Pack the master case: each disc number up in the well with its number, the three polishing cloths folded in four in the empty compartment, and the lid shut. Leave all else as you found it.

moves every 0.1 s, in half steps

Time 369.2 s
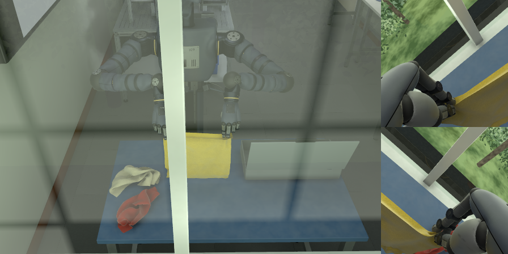C537 R474745556500600500510500401000t515538624i524548625m507548625r490543556l478542551e399712615 L533744557500600500510500599000t516461625i523451625m506454625r490457556l478458551e602722621

hold
hold
hold
hold
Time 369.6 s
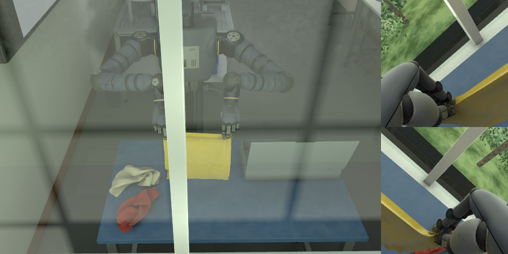C537 R474745556500600500510500401000t515538624i524548625m507548625r490543556l478542551e399712615 L533744557500600500510500600000t516461625i523451625m506454625r490457556l478458551e602722621

hold
hold
hold
hold
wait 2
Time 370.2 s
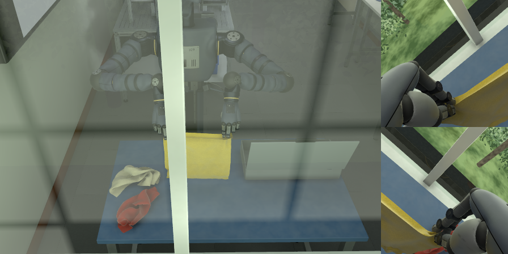C537 R474745556500600500510500401000t515538624i524548625m507548625r490543556l478542551e399712615 L533744557500600500510500600000t516461625i523451625m506454625r490457556l478458551e602722621

hold
hold
hold
hold
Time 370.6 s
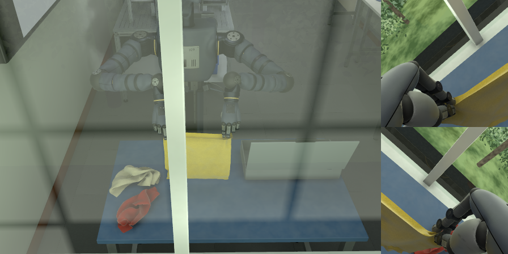C537 R474745556500600500510500401000t515538624i524548625m507548625r490543556l478542551e399712615 L533744557500600500510500600000t516461625i523451625m506454625r490457556l478458551e602722621

R499504477 L501506477
R499512454 L501512449
R499520442 L501518439
R500526450 L500524450
